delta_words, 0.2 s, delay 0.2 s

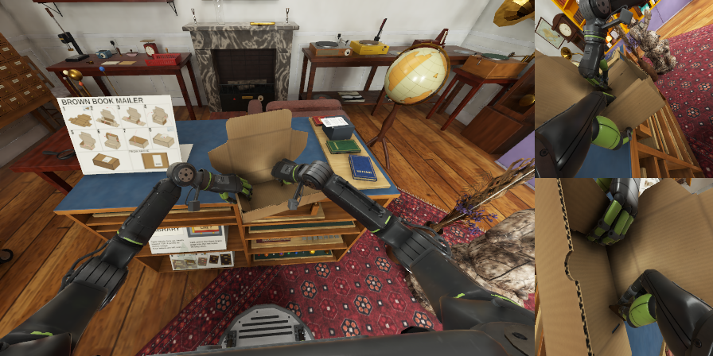R 57 515 466, 9 89 45, -85 -17 50, 0, tips 8 38 123, 17 48 124, 6 45 62, -10 43 56, -22 42 51. L -106 531 383, 15 98 11, -95 18 -26, 35, tips 17 -36 123, 21 -87 127, 4 -86 125, -12 -87 122, -27 -89 109. Base. Head -4 47. Camera 1392, 0 73 68, 100 0 0

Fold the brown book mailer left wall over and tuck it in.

R left 4 down 2 near 3 ccw 1t515539477i508466476m500500500r500500500l501499501 L right 10 up 6 away 3 tipleft 1 open 3t498500500i500495499m500498500r500501500l500501500 B500500500
